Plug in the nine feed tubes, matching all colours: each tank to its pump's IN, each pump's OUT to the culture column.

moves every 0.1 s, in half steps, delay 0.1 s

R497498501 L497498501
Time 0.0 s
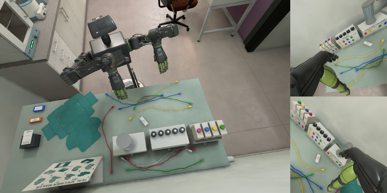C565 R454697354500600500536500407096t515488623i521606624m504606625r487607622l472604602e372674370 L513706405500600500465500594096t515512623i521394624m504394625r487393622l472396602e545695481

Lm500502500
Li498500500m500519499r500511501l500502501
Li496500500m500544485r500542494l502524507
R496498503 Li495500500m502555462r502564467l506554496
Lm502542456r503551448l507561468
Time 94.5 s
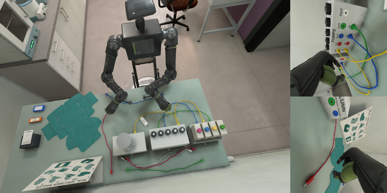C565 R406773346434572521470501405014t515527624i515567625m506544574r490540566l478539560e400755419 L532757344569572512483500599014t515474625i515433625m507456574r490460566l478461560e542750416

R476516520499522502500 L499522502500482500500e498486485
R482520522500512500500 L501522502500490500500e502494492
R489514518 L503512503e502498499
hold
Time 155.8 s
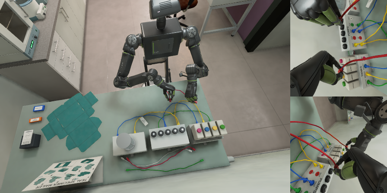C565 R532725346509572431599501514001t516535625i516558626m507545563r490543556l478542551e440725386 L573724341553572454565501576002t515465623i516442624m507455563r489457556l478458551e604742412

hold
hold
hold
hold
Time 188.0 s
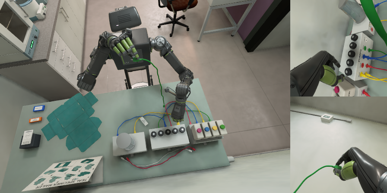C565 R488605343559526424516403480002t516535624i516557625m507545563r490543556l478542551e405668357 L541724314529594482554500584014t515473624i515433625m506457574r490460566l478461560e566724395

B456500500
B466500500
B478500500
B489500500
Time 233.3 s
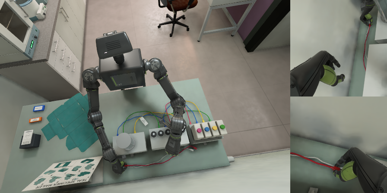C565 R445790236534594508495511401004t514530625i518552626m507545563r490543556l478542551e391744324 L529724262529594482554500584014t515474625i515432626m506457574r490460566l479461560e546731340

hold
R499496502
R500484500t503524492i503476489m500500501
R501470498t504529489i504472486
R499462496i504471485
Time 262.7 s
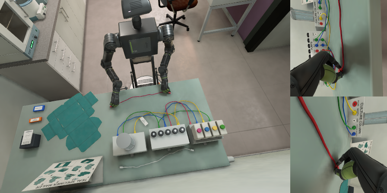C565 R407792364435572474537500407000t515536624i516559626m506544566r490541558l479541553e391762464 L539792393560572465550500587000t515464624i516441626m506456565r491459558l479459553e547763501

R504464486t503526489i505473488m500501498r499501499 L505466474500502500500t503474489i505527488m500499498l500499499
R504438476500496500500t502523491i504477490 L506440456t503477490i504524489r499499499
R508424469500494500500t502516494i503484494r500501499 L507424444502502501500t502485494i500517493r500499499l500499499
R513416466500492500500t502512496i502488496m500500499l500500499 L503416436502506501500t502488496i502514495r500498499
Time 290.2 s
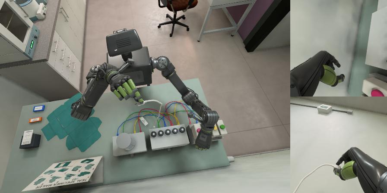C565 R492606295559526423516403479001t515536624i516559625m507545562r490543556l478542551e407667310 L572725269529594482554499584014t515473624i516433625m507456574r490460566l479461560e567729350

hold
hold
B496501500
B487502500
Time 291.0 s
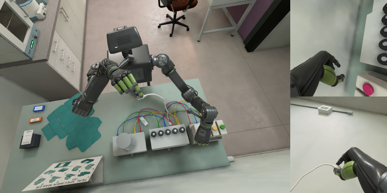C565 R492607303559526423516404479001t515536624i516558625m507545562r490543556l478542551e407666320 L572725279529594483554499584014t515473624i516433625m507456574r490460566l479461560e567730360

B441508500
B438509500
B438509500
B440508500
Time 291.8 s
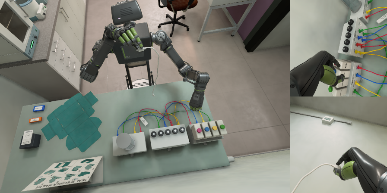C565 R492606354559526423516403479001t515536624i516558625m507545562r490543556l478542551e407667371 L572724329529594482554499584014t515473624i516433625m507456574r490460566l479461560e567729411

B479503500
B490501500
hold
hold
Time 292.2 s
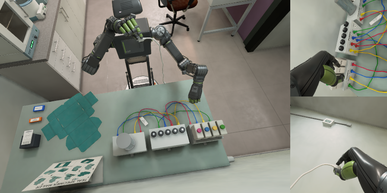C565 R492606368559526423516403480001t515536624i516558625m507545562r490543556l478542551e407667381 L572724342529594482554500584014t515473624i516433625m507456574r490460566l479461560e567729421

hold
hold
hold
hold
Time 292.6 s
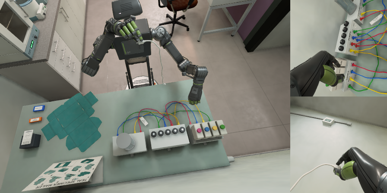C565 R492607365559526423516403479001t515536624i516558625m507545562r490543556l478542551e407667381 L572725340529594482554499584014t515473624i516433625m507456574r490460566l479461560e567729421

hold
hold
hold
hold
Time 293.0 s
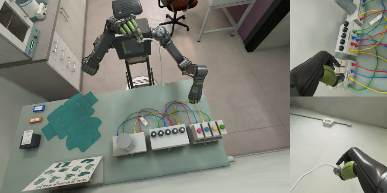C565 R492606367559526423516403479001t515536624i516558625m507545562r490543556l478542551e407667381 L572725341529594482554499584014t515473624i516433625m507456574r490460566l479461560e567729421

hold
hold
hold
hold
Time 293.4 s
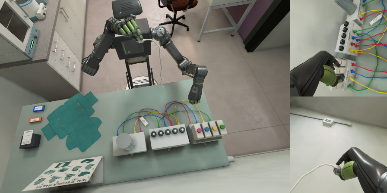C565 R492606367559526423516403479001t515536624i516558625m507545562r490543556l478542551e407667381 L572725341529594482554499584014t515473624i516433625m507456574r490460566l479461560e567729421

R510516503508496502500 L527498507
R524536504517492505500e502498501 L557498512
R538550504527488507500e497490503 L579496516
R543558503531486509500t501512496i502488496e493486504 L590500521
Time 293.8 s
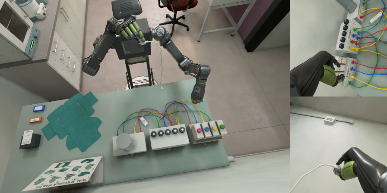C565 R495611367560532427518405474001t515536624i516558625m507545562r490543556l478542551e407667381 L578725342529594482554499584014t515473624i516433625m507456574r490460566l479461560e570728423

R545564504533484509500t501511496i502489496e504496501 L584520527498494493500
R543564503533484507500t502514495i502486495 L568542533494488486500
R545566502533484507500t503512496i502488496 L535566537491484479500
R545564502533484509500t503511497i502489496 L508580539490480475500
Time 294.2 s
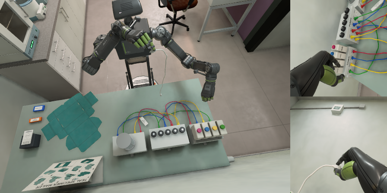C565 R505624368565550442527414457001t514536624i516558625m507545562r490543556l478542551e409667381 L595728346533593482551499586014t515473624i516433625m507456574r490460566l479461560e576729431

R545566502533484509500 L491588539489480472500e474582580
R545566502533484509500 L484588537489480474500
R546566500533484509500 L484582535490480476500
R546568500533486509500 L485574531490482476500
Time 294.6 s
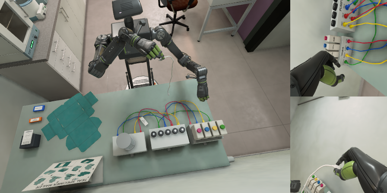C565 R517641369566568468540432439001t515535624i516558625m507545562r490543556l478542551e416673380 L598749356554582482535498594014t515473624i516433625m507456574r490460566l479461560e571746448

R535572499533486509500 L487562525493486481500
R517576498531486509500 L490546520495488486500
R477574494525490507500e471546492 L493524511
R435568488517496507500e438548491 L495506505499498498500
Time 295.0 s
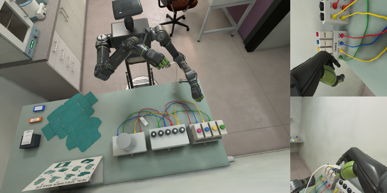C565 R525658369563577494552452429001t515535624i516558625m507545562r490543556l478542551e421682379 L597763362567573484523500597014t515473624i516433625m507456574r490460566l479461560e563755460

R410556490509498505500t503514495i502487495
R403546492505500504500t503517494i503484494e427558501
R403546492503502505500t503519493i503482493e428556507
R407548493501502504500t503521492i503479491e417548514
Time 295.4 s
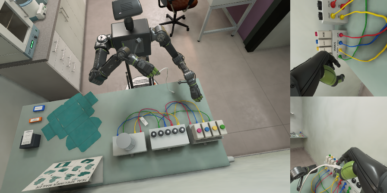C565 R508672366561580502554460426001t515536624i517558625m507545562r490543556l478542551e406693378 L596764362568572485522500597014t515473624i516433625m507456574r490460566l479461560e563756461

R407552497501502504500t504524490i503477489e413548522
R406552501503502505500t504525489i504476488
R408558502503502505500i504476489
R410558504503502503500
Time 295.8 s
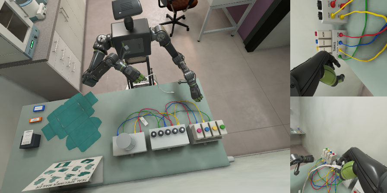C565 R490682365558581502554462425000t515536624i516558625m507545562r490543556l478542551e387704383 L596764362568572485522500597014t515473624i516433625m507456574r490460566l479461560e563756461

R413560507503502503500
R415562508503502505500t504521492i503479491
R415564508503502505500t504518493i503481492
R415562508503502505500t503510497i499488496
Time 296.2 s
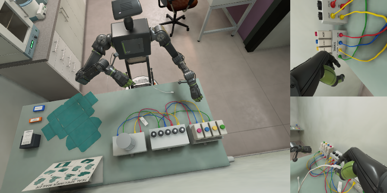C565 R468698366556583502553466423000t515537624i519558625m507545562r490543556l478542551e367714395 L596764362568572485522500597014t515473624i516433625m507456574r490460566l479461560e563756461

R415562508503502505500t505509497i495489495
R415564506505504505500t506510497
R420566503504504507500i500489496
R425570502506504508500
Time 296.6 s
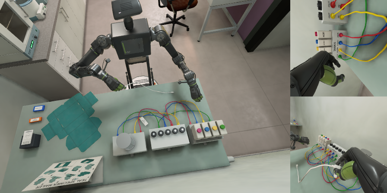C565 R449712367554584503552469421001t516535624i517558625m507545562r490543556l478542551e349716414 L596764362568572485522500597014t515473624i516433625m507456574r490460566l479461560e563756461

R428574499508506510500
R433578496509508513500
R438580493509510513500
R441584490508512515500t500511496
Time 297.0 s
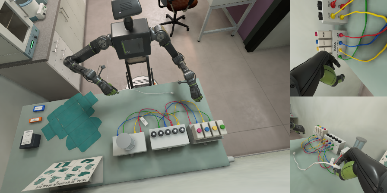C565 R433729366547588505550477417001t518535624i516558625m507545562r490543556l478542551e339710430 L596764362568572485522500597014t515473624i516433625m507456574r490460566l479461560e563756460

R441584490510512515500
R442584492510510515500t500512496i502488496
R442584492510510515500t500511497i502489496
R442584490510512515500t500512496i502488495
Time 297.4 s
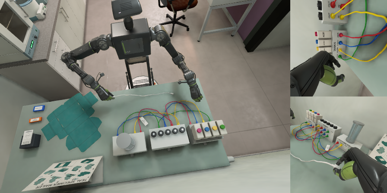C565 R419749363538592508545489411001t517536624i516559625m507545562r490543556l478542551e336707436 L596764362568572485522500597014t515473624i516433625m507456574r490460566l479461560e563756460

R441582490508512515500t500511497i502489496
R441582490508510515500t500513496i502488496
R442584490510510515500
R446582491509510513500
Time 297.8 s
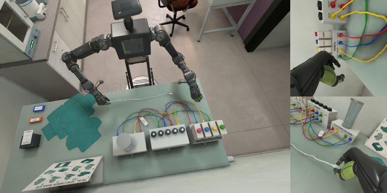C565 R405768361528595512538501407001t516535624i516558625m507545562r490543556l478542551e336709437 L596764362568572485522500597014t515473624i516433625m507456574r490460566l479461560e563756460

R454574494506506510500t501514495i503485494
R464566496505504505500t501517494i503482493
R476552497t501515495i502484494
R484538498t500510496i501489496
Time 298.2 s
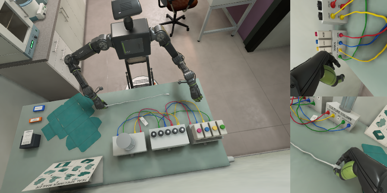C565 R395786360522596517533509406001t516536624i516558625m507545562r490543556l478542551e338715437 L596764362568572485522500597014t515473624i516433625m507456574r490460566l479461560e563756460

R492520500
R498504501498500501500
Rt501511497
hold
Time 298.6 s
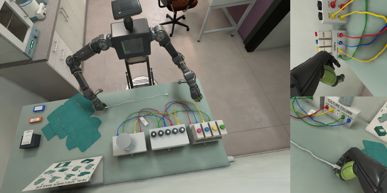C565 R392791359522596517532509406001t516535624i516558625m507545562r490543556l478542551e339717437 L596764362568572485522500597014t515473624i516433625m507456574r490460566l479461560e563756460

hold
hold
R502498501
R504498499 L502500501
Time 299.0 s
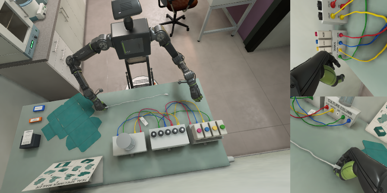C565 R392791359522596516533508406001t516535624i516558625m507545562r490543556l478542551e339717437 L596764362568572485522500597014t515473624i516433625m507456574r490460566l479461560e563756460

hold
hold
hold
hold
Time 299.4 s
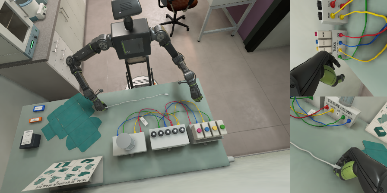C565 R393791359522596516532508406002t516535624i516558625m507545562r490543556l478542551e339718437 L596764362568572485522500597014t515473624i516433625m507456574r490460566l479461560e563756460

Re504518507
R502498501e512538516
Re517548521
Rt500512496e521552522
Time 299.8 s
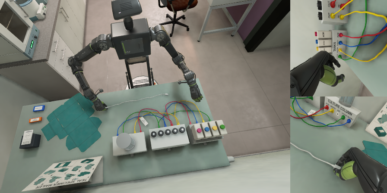C565 R393791359522596516532508406001t516535624i516558625m507545562r490543556l478542551e340722438 L596764362568572485522500597014t515473624i516433625m507456574r490460566l479461560e563756460

Re525558521
Rt500513496i502488496e532560521
R500496500t501511496i502489496e538562519
R500496500499500502500e543562516
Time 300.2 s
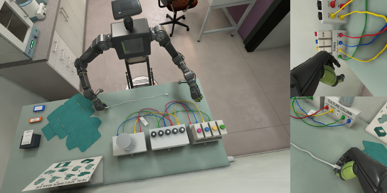C565 R393791359522596516532509406001t515535624i516558625m507545562r490543556l478542551e345734443 L596764362568572485522500597014t515473624i516433625m507456574r490460566l479461560e563756460

R500498500e550562514
R499498502e555560511
R498498501e560558508
Re565556504
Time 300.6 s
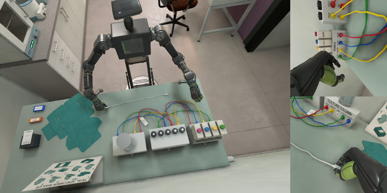C565 R393791359522596516532509406001t515535624i516558625m507545562r490543556l478542551e356747447 L596764362568572485522500597014t515473624i516433625m507456574r490460566l479461560e563756460

Re569550498
R499498502e571546492
Re556532493 L499498502
hold
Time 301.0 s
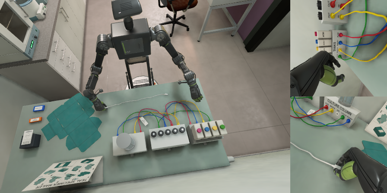C565 R393791359522596516533509406001t515535624i516558625m507545562r490543556l478542551e371759447 L596764362568572485522500597014t515473624i516433625m507456574r490460566l479461560e563756460

hold
hold
Rt501510497i501491497
Rt500505499i500496499
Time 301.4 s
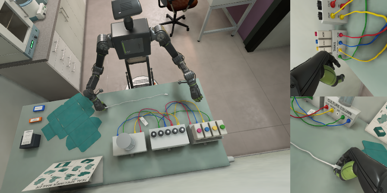C565 R393792359522596517533509406001t515535624i516558625m507545562r490543556l478542551e374760446 L596764362568572485522500597014t515473624i516433625m507456574r490460566l479461560e563756460

Rt500499500i500501500
Rt500497500i500502500
Rt500496500i500504500
Rt500494500i499506500m500500502r500499502l500499501
